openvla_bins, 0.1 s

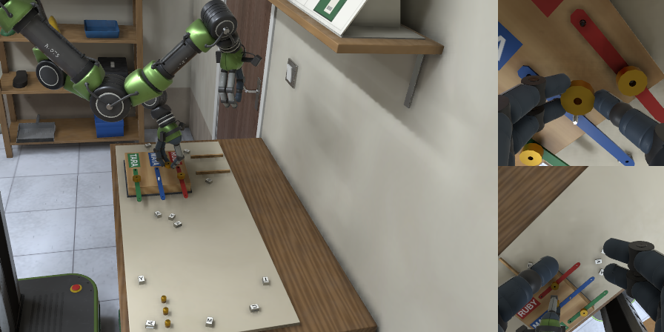R -40 -185 1328, 4 91 41, -36 40 -84, 36, tips 0 -27 145, 12 26 146, -12 26 146. L -276 -10 1650, -10 86 51, 84 34 -42, 18, tips 0 18 144, 12 -17 146, -12 -19 147. Base. Camera 957, 10 -86 -51

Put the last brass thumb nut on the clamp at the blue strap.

128 128 128 128 128 128 73 128 128 128 128 128 128 128 128 128 123 132 121 128 127 128 8 128 128 128 128 128 128 128 128 128 128 128 128
